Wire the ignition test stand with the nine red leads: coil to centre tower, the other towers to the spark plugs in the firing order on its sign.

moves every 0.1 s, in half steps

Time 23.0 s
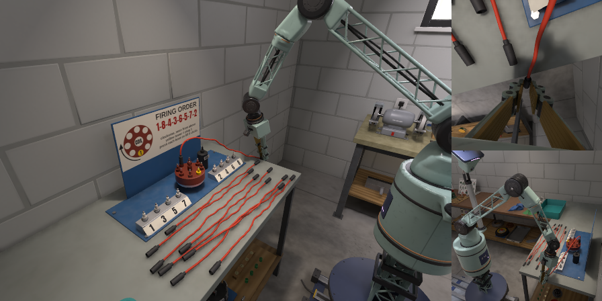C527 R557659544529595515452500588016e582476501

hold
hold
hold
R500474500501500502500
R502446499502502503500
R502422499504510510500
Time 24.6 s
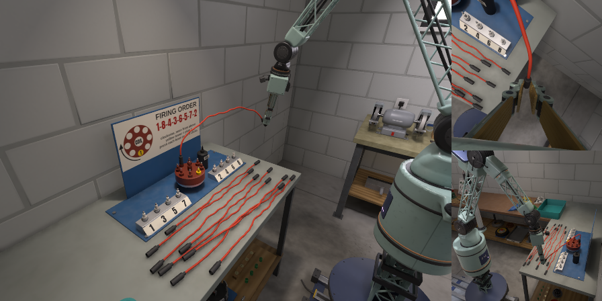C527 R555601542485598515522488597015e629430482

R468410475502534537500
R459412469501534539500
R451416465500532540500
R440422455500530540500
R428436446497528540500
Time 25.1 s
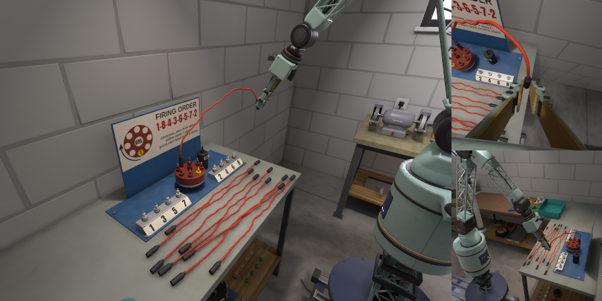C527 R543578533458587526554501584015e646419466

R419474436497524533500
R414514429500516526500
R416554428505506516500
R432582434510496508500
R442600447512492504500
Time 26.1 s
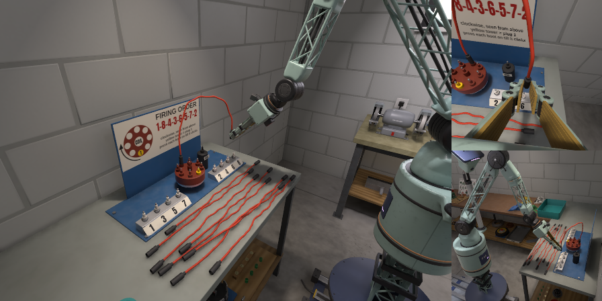C527 R513614510443572540558501581015e600442463

R482576509
R487566509500500496500
R493554504
R497544502
R498530501
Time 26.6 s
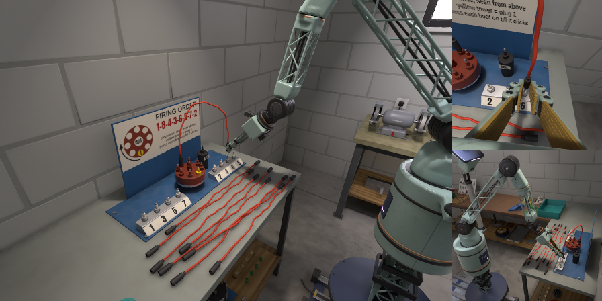C527 R510630512445573540558499581015e586455468

R500520500
hold
R500504500
hold
R500500500
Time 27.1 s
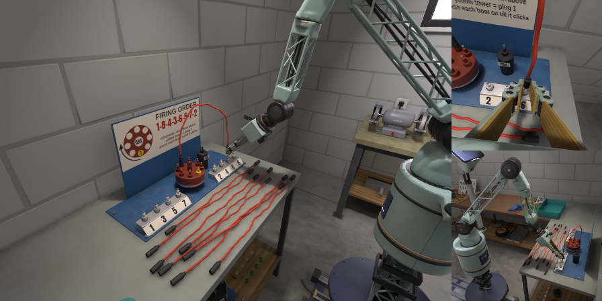C527 R510633512445573540558499581015e584457468

hold
hold
hold
R500508500
R500514500501500502500
R498518501
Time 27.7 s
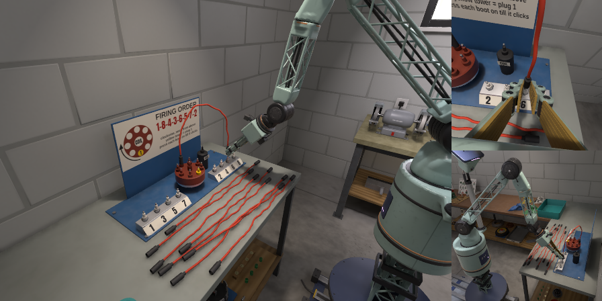C527 R510635512445573540558499581015e583458469

R499516498
R499516498
R500516500
hold
hold
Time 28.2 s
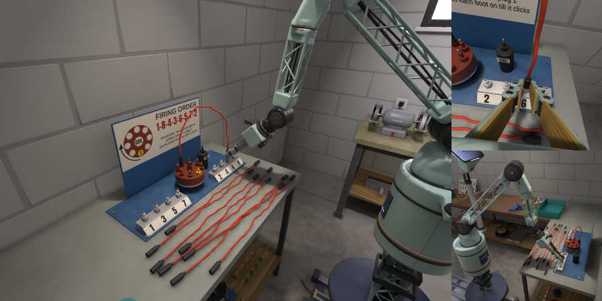C527 R510638511444572540558500581015e580462470

R498502501
hold
R498504501
R498512501
R498524501
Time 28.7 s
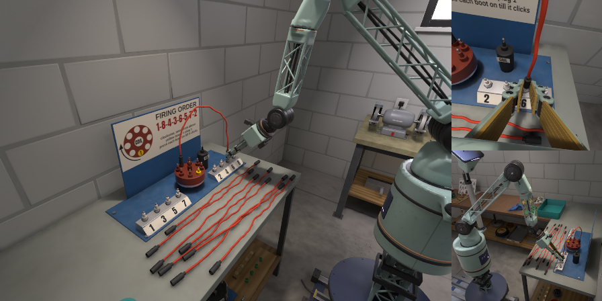C527 R510639511444572540558500581015e580462470

R498530501
R498534501
R500534500
R500538500
hold
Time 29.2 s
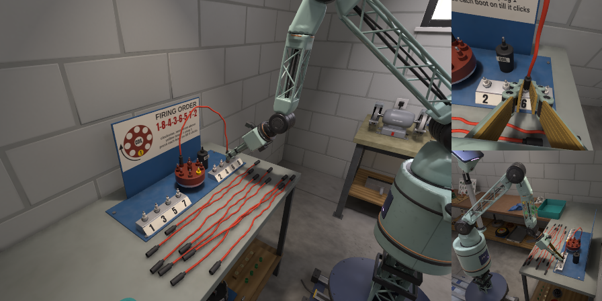C527 R510641511442569542558500581015e576466470

R500534500
R500522500
R500512500
R500506500
R500502500
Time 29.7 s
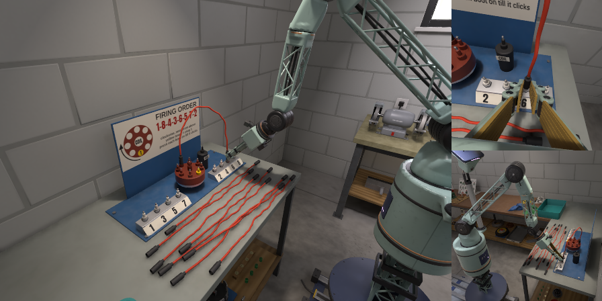C527 R510641511444572541559499581015e578464470

hold
hold
R500506500
R500512500
hold
hold
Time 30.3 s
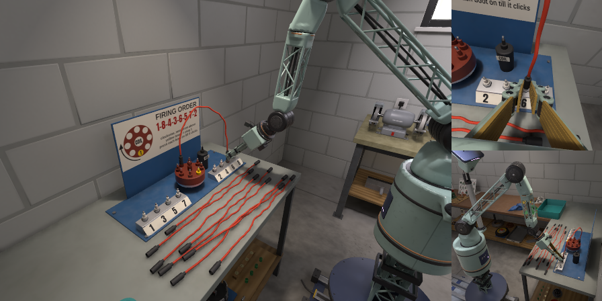C527 R510641511443571541558500581015e578464470

R500510500501500502500
R502508499506500506500
R502506499505500504500
hold
hold
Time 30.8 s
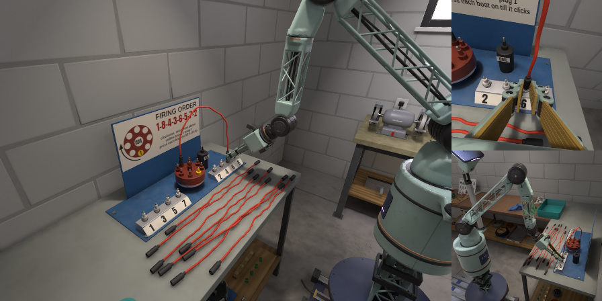C527 R510641511441568543558499581015e575467470

hold
hold
R500518500
R500528500
R500536500
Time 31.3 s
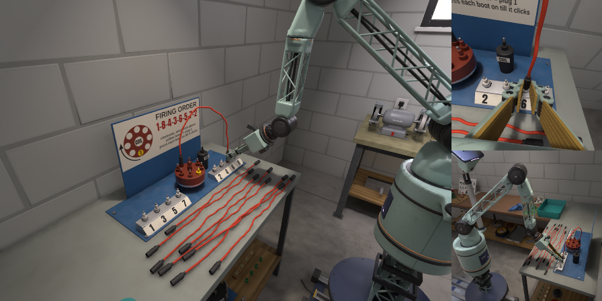C527 R510641511439566544558499581015e574468470

R500540500
R500540500
R500536500
hold
hold
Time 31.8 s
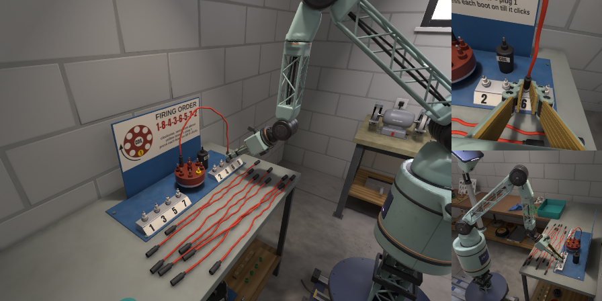C527 R510642511438565545558499581015e573470470

R500520500
R500504500
R500496500
R500494500
R500494500
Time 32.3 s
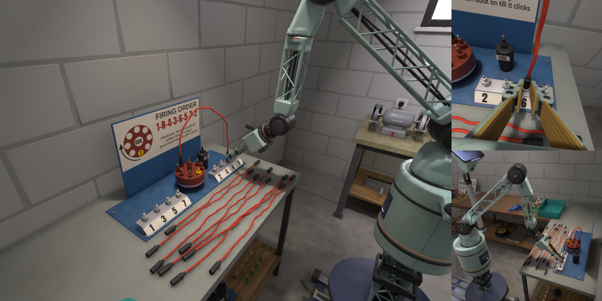C527 R510642511441569543558499581015e576467470

hold
R500498500
R500504500
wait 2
R500500500
hold
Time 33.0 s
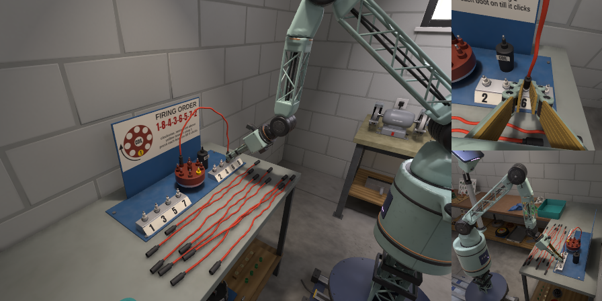C527 R510642511441568543558499581015e575467470

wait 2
R500500500499500498511
hold
R500500500500500500500
hold
R505494497
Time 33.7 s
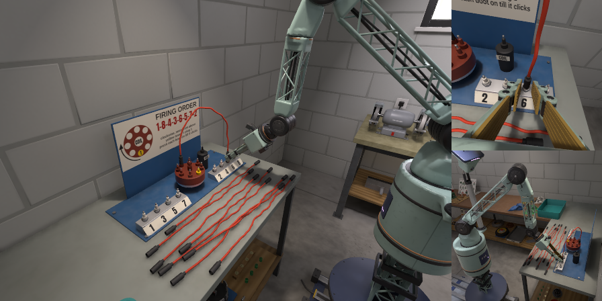C527 R510642511441569543558499581026e575467470

R517478489
R529462482498496497500
R538458481492488488500
R541464486489480479500
R538476492488472470500
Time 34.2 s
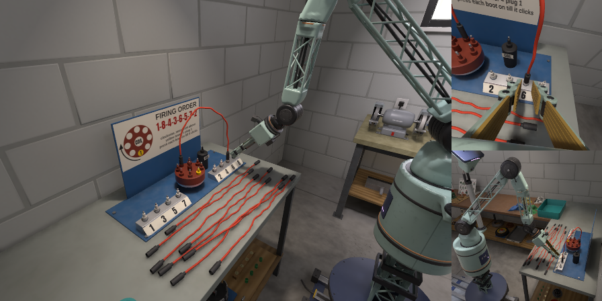C527 R517633507443574536551498586027e587455470

R532486498489466464500
R527496504491466463500
R525500506494466461500
R523504507497464462500
R520508506500464462500
